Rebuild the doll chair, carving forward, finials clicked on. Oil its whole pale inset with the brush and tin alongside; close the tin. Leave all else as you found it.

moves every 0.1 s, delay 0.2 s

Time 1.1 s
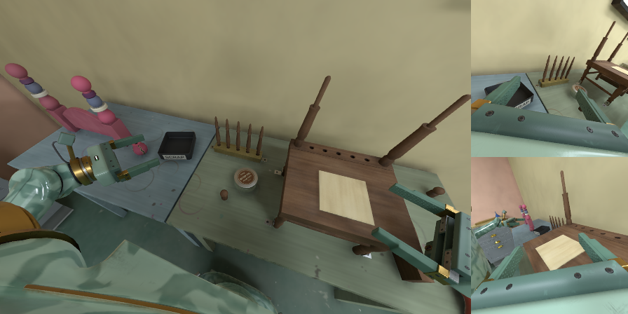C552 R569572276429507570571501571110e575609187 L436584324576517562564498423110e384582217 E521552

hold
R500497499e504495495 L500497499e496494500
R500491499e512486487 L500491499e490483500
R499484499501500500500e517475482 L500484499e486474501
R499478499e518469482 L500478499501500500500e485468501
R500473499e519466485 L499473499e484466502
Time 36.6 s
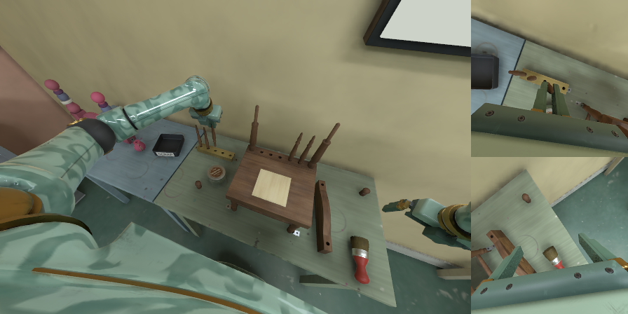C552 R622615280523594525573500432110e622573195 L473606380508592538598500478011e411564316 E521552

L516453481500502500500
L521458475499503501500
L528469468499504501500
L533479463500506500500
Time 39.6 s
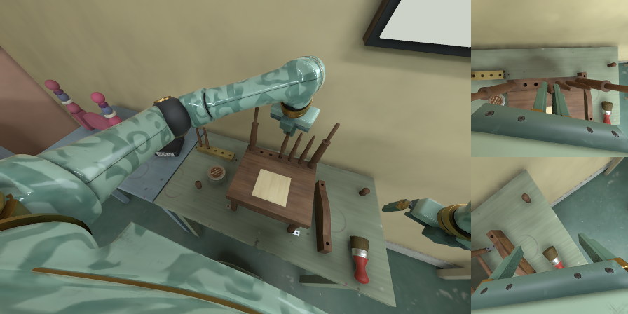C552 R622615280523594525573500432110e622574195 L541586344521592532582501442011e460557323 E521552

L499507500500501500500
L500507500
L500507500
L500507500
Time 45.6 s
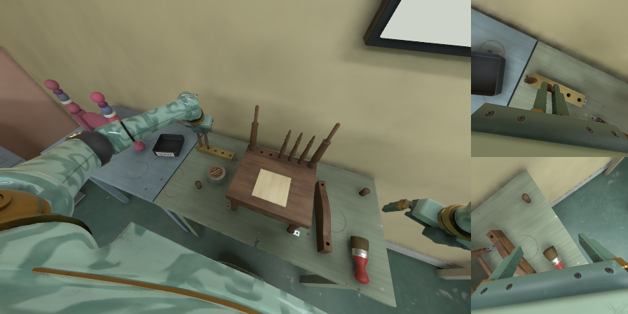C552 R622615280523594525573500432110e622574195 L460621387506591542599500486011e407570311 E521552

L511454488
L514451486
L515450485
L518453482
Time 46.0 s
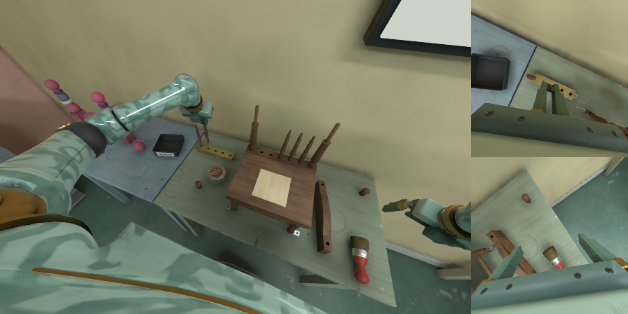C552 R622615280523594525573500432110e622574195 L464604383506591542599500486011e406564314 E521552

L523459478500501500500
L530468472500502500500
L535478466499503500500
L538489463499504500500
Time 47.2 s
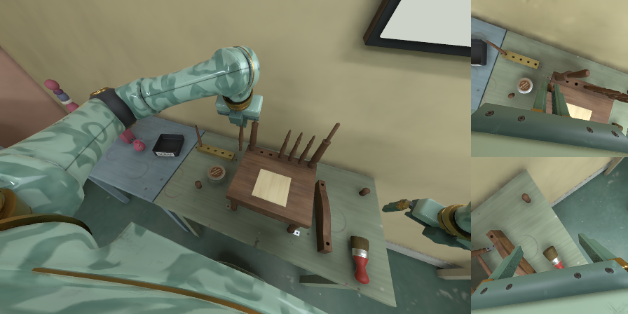C552 R622615280523594525573500432110e622573195 L507581345510591541596501473011e435552326 E521552

L546501506500505499500
L536502514e533511494
L524503515
L512506511
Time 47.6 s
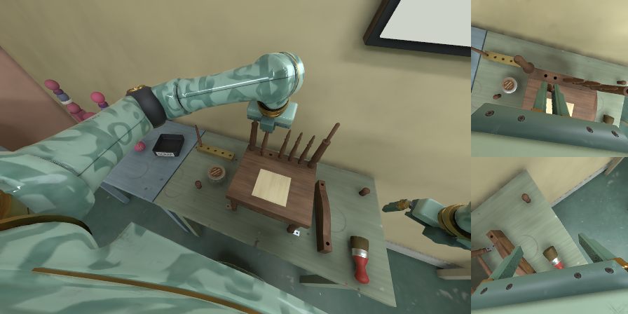C552 R622615280523594525573500432110e622573195 L527581343513591539594501466011e452554325 E521552

L504507505
L500505502
hold
hold
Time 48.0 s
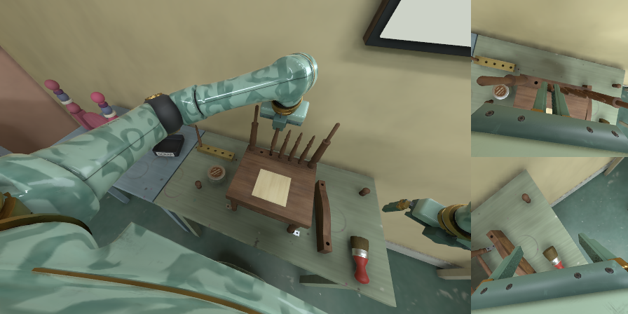C552 R622615280523594525573500432110e622574195 L532584347514591540594501465011e455556324 E521552

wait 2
L499501500
L500503500
L500505499
L500505499
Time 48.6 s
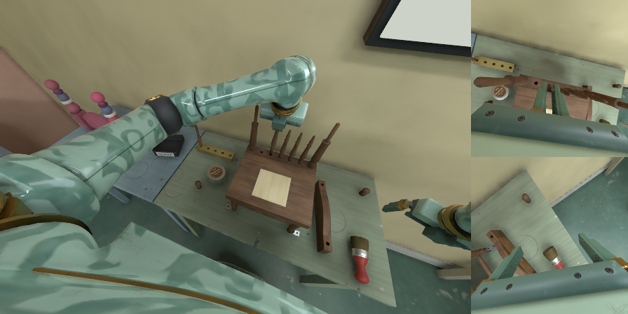C552 R622615280523594525573500432110e622574195 L532585347514591540594501466011e455557324 E521552

L500505500
L500506500
L500508500
L500508500
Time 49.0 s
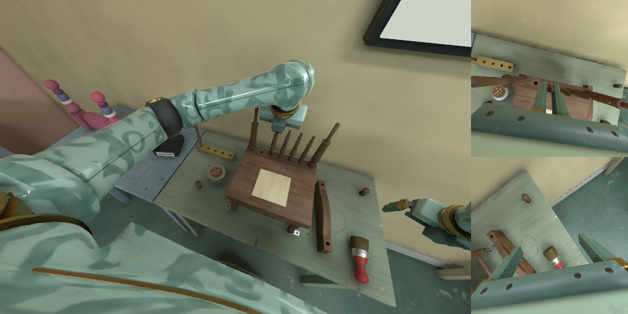C552 R622615280523594525573500432110e622574196 L532587347514591540594501466011e455558324 E521552

L500508500
L500507500
L500508500
L500508500
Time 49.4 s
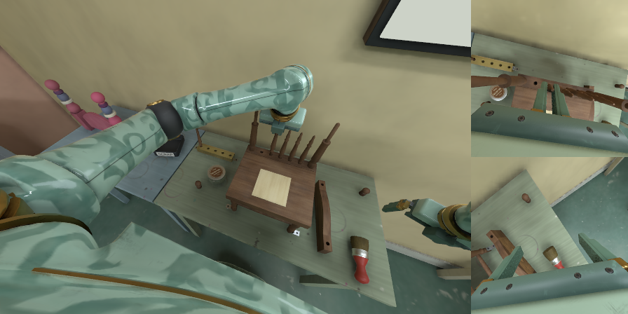C552 R622615280523594525573500432110e622574196 L532589347514591540594501465011e455560323 E521552

L500508500
L499508500
L499508500
L500508500
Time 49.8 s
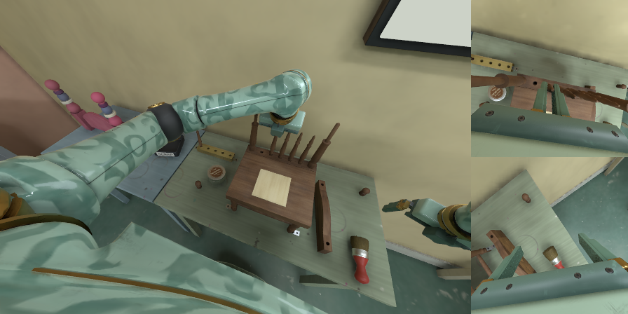C552 R622615280523594525573500432110e622574195 L532591347514591540594501466011e455561323 E521552

L500509500
L500511500
L500514500
L500516501
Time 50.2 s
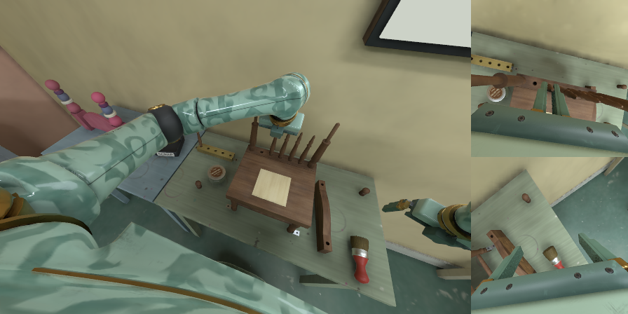C552 R622615280523594525573500432110e622574196 L532592348514590541594501466011e455562323 E521552

L499517501
hold
hold
L499509500498500501510
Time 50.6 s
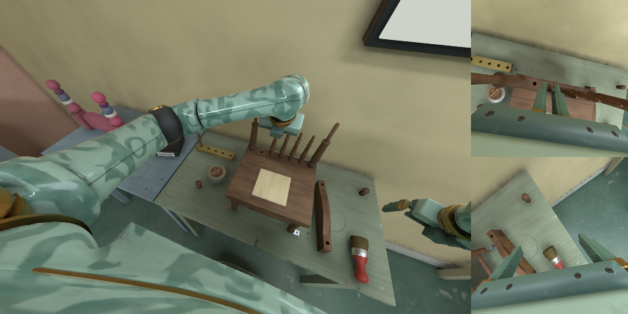C552 R622615280523594526573500432110e622574196 L532592348515590542594500466011e455562323 E521552

L499501499500500500508
L498490495
L494481486
L491480478
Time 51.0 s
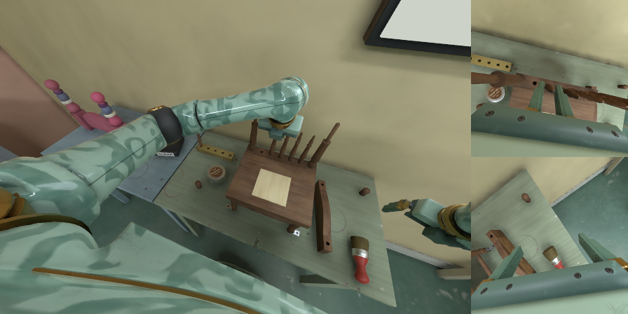C552 R622615280523594525573500432110e622573195 L532592346515590542594501466019e453561322 E521552

L486483474
L473492481e478493504
L459501491e463502502
L451508504e453509498
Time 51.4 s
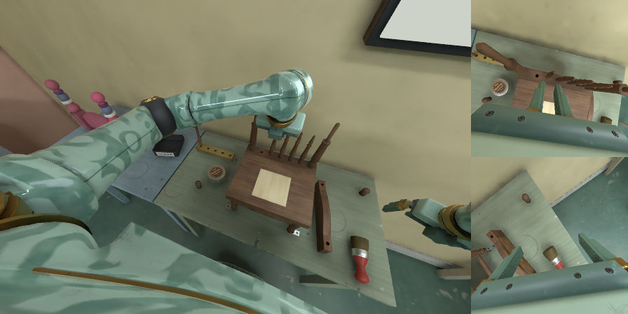C552 R622615280523594525573500432110e622573195 L527585338515589542594500465019e448557325 E521552

L450511515e449512494
L451513522499499501500e450513490
L452514524500498501506
L454516526501496500500
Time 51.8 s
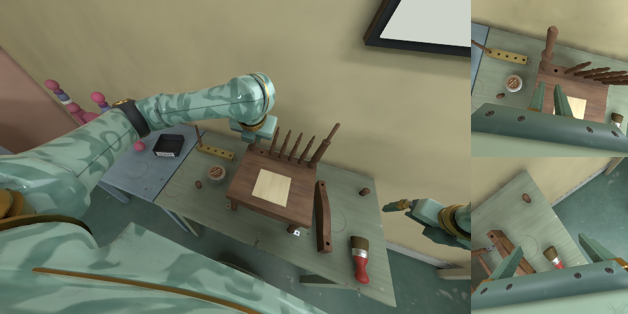C552 R622615280523594525573500432110e622573195 L507588341515589542594500466019e427561323 E521552

L457518529501495500500
L459520531500495500500
L461521533501494500500
L462521533501493500500
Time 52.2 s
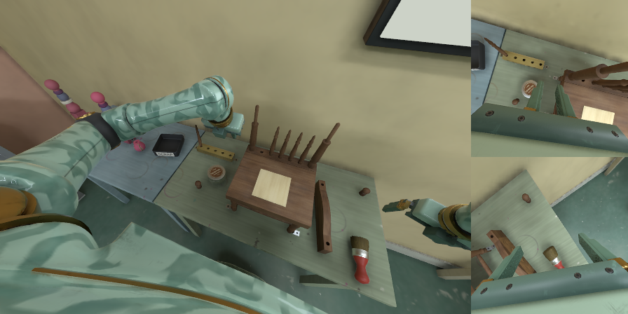C552 R622615280523594525573500432110e622573195 L488596352513589543596500471025e410565316 E521552

L462522533501493500500
L462522533502493500500
L462522533502493500500
L463521533501493500500
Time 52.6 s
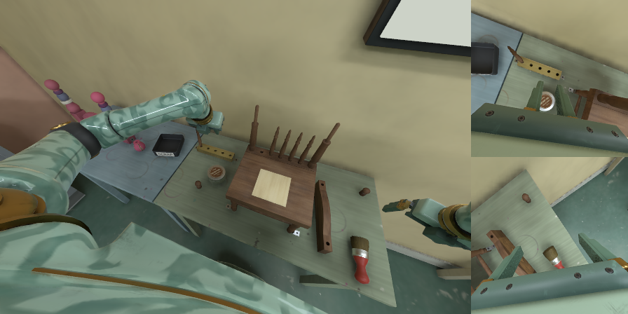C552 R622615280523594525573500432110e622573195 L471605367509589545598500480025e401566310 E521552

L464522533501494500500
L470521529501495500500
L478520524501495500500
L488520518
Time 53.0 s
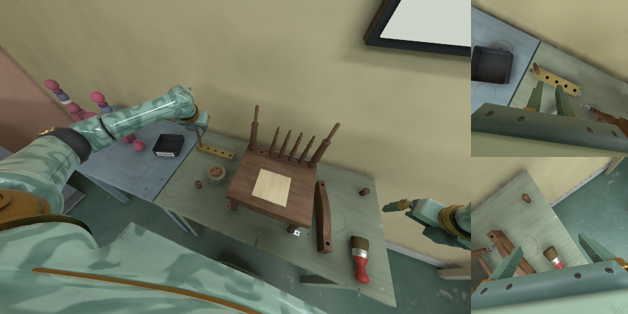C552 R622615280523594525573500432110e622573195 L455614381504588547599501489025e398567308 E521552

L494520514501499500500
L499519511
L501516509
L502510505
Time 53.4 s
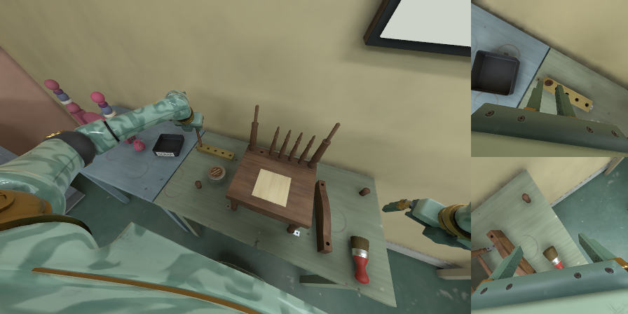C552 R622615280523594525573500432110e622573195 L450623388503588547600501493025e401570308 E521552

hold
hold
L500499499500499499475
hold
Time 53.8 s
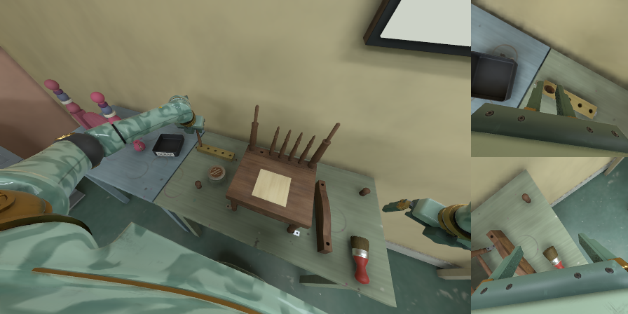C552 R622615280523594525573500432110e622573195 L450627390503588548600501493025e403571308 E521552

L500499500500500500500
hold
hold
hold
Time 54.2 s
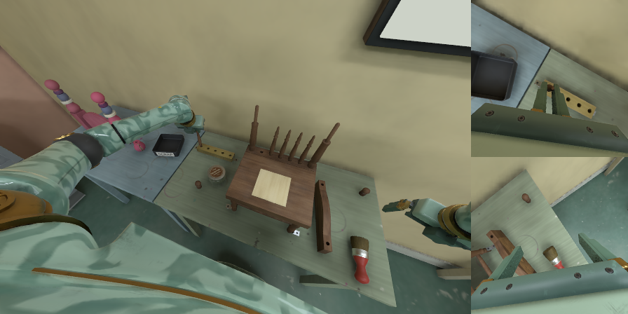C552 R622615280523594525573500432110e622573195 L450626390503588548600500493011e403571309 E521552

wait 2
L500490500
L500479499
L502469498
L505464495
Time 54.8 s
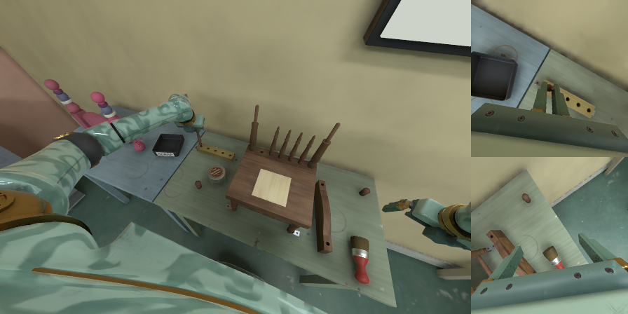C552 R622615280523594525573500432110e622573195 L451622390503588548600500493011e402570309 E521552

L510457491
L514452487
L517449485
L519449484
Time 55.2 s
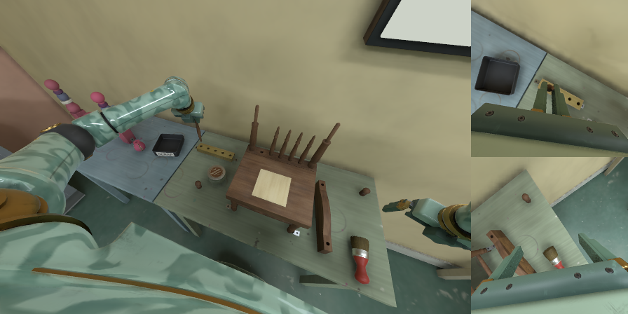C552 R622615280523594525573500432110e622573195 L454605387503588548600500493011e401564311 E521552

L524454480500501500500
L530460475500502500500
L536471470500503500500
L540481466500503500500
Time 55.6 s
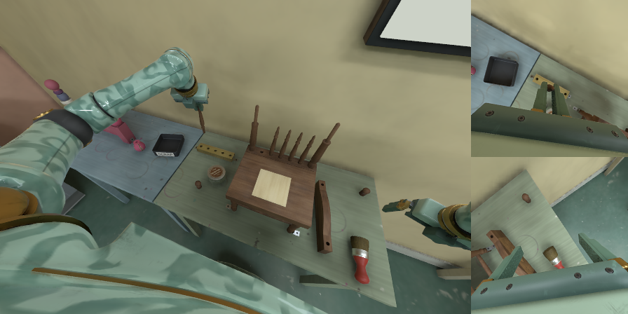C552 R622615280523594525573500432110e622573195 L465585378504587548600500492011e403557315 E521552

L543491464500504500500
L544497463500504500500
L544500463499504500500
L544500463500504500500e534500511
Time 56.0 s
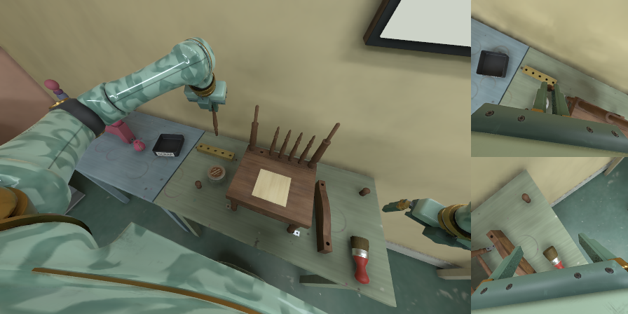C552 R622615280523594525573500432110e622573195 L482580364506587549599501487011e413555320 E521552

L546500466500505500500
L548501470500507500500
L551501483500508500500
L552502495500509499500
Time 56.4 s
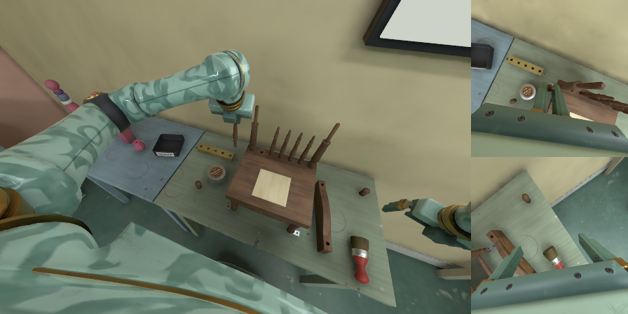C552 R622615280523594525573500432110e622574195 L502581350509587548598501479011e428555325 E521552

L544502503500509499500
L533503505500508499500
L518505504e515512496
L507507502500502499500
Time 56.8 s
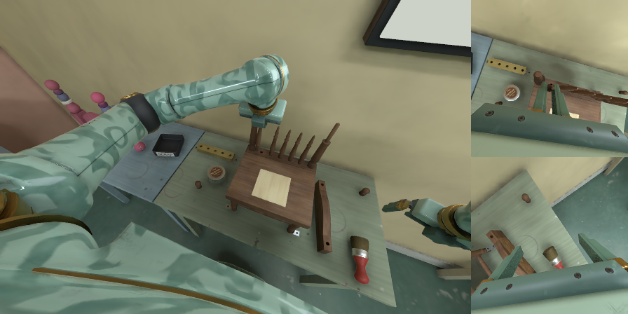C552 R622615280523594525573500432110e622574195 L521582349515587546595501468011e444557325 E521552

L501505501
hold
hold
hold
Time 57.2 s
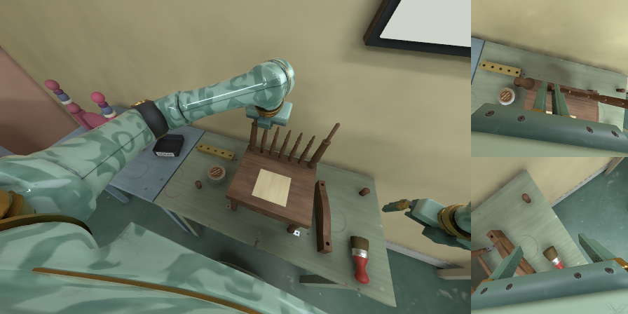C552 R622615280523594525573500432110e622574195 L523584350516587546594500466011e446560324 E521552

hold
L500501500
L500504500
L500505499
L500505499501500500500
L500505500
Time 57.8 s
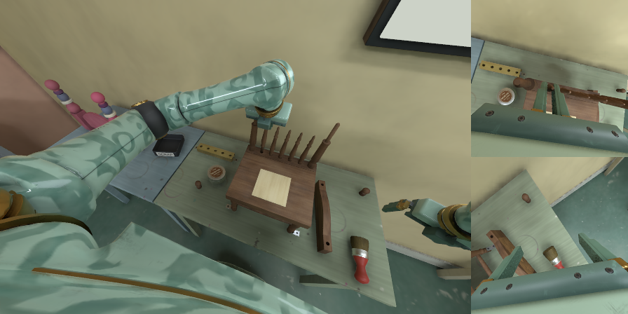C552 R622615280523594525573500432110e622574195 L523585350516587546594500466011e446561324 E521552

L500505500
L500507500
L499508500
L499508500
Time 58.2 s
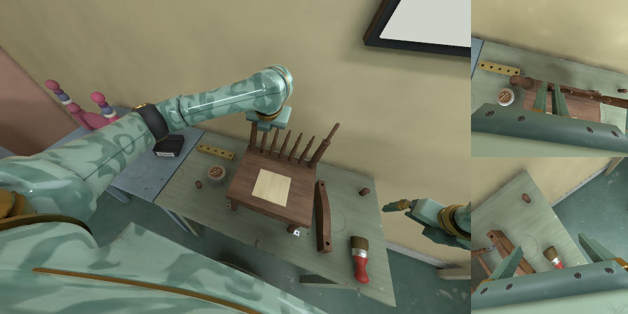C552 R622615280523594525573500432110e622574196 L523587350516587547594501466011e446562324 E521552

L500507500
L500507500
L500507500
L500507500
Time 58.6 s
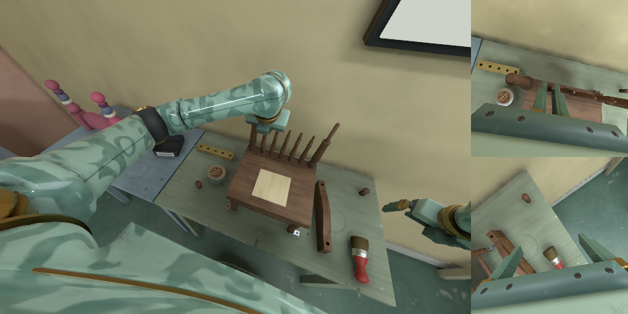C552 R622615280523594525573500432110e622574196 L523590350516587547594501466011e445564323 E521552

L500508500
L500508500
L500508500
L500508500
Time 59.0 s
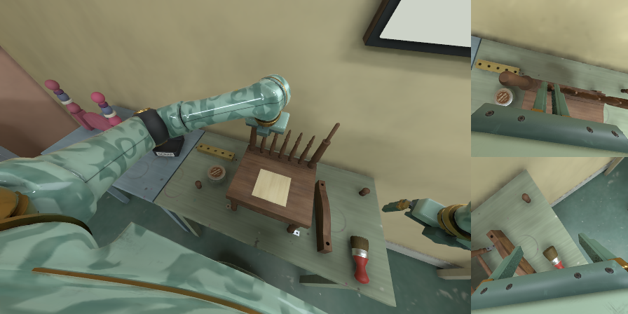C552 R622615280523594525573500432110e622574196 L523592350516587547594501466011e445565323 E521552

L500511500
L500513500499500500500
L500516500
L500517501
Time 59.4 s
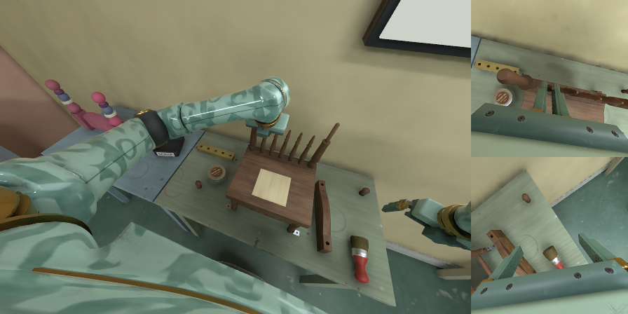C552 R622615280523594525573500432110e622574196 L523592350516586548594501466011e445565323 E521552

hold
hold
R496502505497498501460 L500509500499500501510
R490505509494496502460 L499502499500500500508
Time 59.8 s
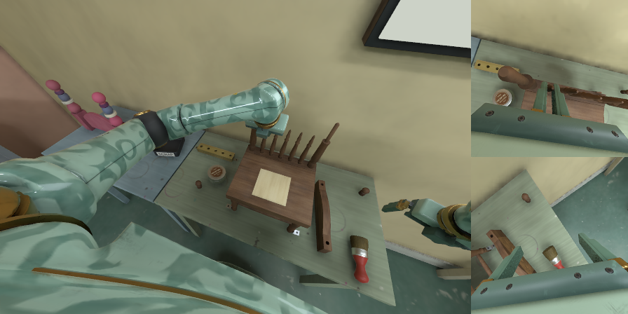C552 R622615280523594526573500432110e622574196 L523592351517586549594501466011e445566323 E521552

R483506514491495503460 L498493496
R477507515489493503479 L495483488
R474507517487491504500 L492482481
R473507520486490506500 L490484477
